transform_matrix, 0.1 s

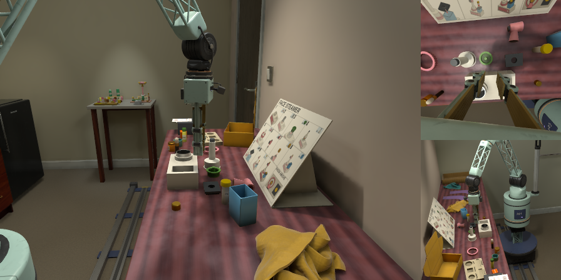R 515 -475 122, 1 1 -100, -98 22 -1, 37. Base. Camera -388 -441 423, 95 -8 -29, -8 -100 0
matrix: -0.218 -0.976 0.014 0.515 -0.976 0.218 0.009 -0.475 -0.012 -0.011 -1.000 0.122; gripper: 0.037
base: 0.000 0.000 0.000

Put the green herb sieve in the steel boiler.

matrix: -0.097 -0.995 0.000 0.526 -0.995 0.097 -0.001 -0.514 0.001 0.000 -1.000 0.101
